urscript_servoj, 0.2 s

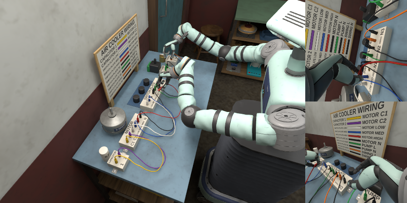R joints 53 42 3 69 113 -98 36, 629 -272 926, -20 69 -69, 96 27 0, 12, tips 12 22 104, 13 56 105, 5 37 62. L joints 82 13 -58 79 58 -117 81, 597 -40 879, 18 42 -89, -95 32 -4, 1, tips 13 -31 105, 14 -50 106, 6 -37 55. Torso joints 178. Base. Camera 359 671 1581, 26 -63 -74, -93 -36 -2
servoj([0.9236, 0.7366, 0.0521, 1.1991, 1.9795, -1.7120, 0.6279]) # right
rq_move(218) # right
set_thumb([0.012, 0.022, 0.104]) # right
set_index([0.013, 0.056, 0.105]) # right
set_middle([0.005, 0.037, 0.062]) # right
servoj([1.4332, 0.2208, -1.0047, 1.3773, 1.0179, -2.0433, 1.4158]) # left
rq_move(253) # left
set_thumb([0.013, -0.031, 0.105]) # left
set_index([0.014, -0.050, 0.106]) # left
set_middle([0.006, -0.037, 0.055]) # left
set_torso([0.178])
set_base([0.000, 0.000, 0.0000])

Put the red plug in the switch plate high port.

rq_move(217) # right
servoj([1.4101, 0.2900, -0.9410, 1.4626, 1.0608, -1.9602, 1.4210]) # left
rq_move(255) # left
set_thumb([0.014, -0.044, 0.100]) # left
set_index([0.015, -0.036, 0.101]) # left
set_middle([0.006, -0.037, 0.054]) # left
set_base([0.000, 0.000, -0.0003])
